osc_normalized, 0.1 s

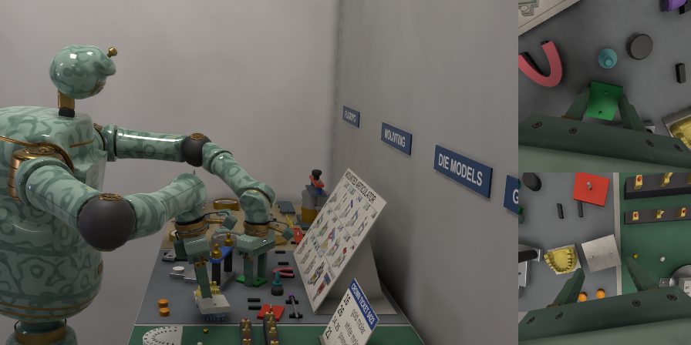R 418 -220 932, 20 3 -98, 15 -99 0, 73. L 546 -7 864, -1 0 -100, -60 -80 0, 49. Base. Camera 441 -1476 1426, 7 98 -19, 100 -7 3

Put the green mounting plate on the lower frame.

[0.000, 0.000, 0.000, 0.000, 0.000, 0.000, -0.33, 0.003, 0.000, 0.028, 0.001, 0.001, 0.007, 0.25, 0.000, 0.000, 0.000]
